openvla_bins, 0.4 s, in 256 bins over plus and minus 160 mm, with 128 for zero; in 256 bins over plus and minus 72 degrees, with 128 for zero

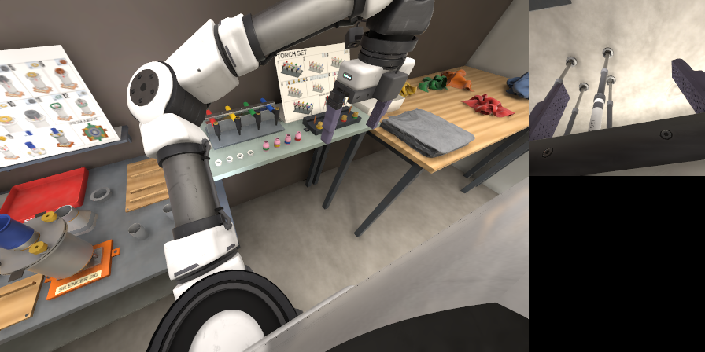R 175 -96 365, 0 66 75, 91 -32 28, 110. Base. Head -25 49. Camera 609, 0 -66 -75

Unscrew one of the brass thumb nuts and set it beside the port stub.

63 137 130 128 127 127 162 128 128 128 128 128
